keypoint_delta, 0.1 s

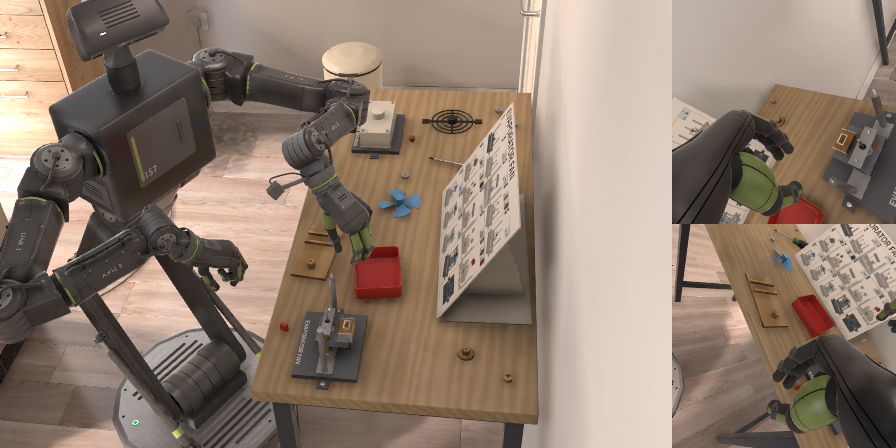R -312 1222 1253, 0 100 0, 87 0 49, 20, tips 15 29 125, 24 65 125, 6 64 125, -10 40 66, -21 39 60. L -55 1142 1236, 1 100 0, -75 1 66, 32, tips 15 -23 124, 24 -71 125, 7 -71 125, -10 -40 66, -22 -39 59. Base. Camera 2193, -4 65 76, 100 7 0

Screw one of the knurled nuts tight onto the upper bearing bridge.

R500500501497500496504500501t500500500i500501500m500500500r500500500l500500500 L504507543501500509495501491t500500500i500500500m500500500r500500500l500500500 B500500500
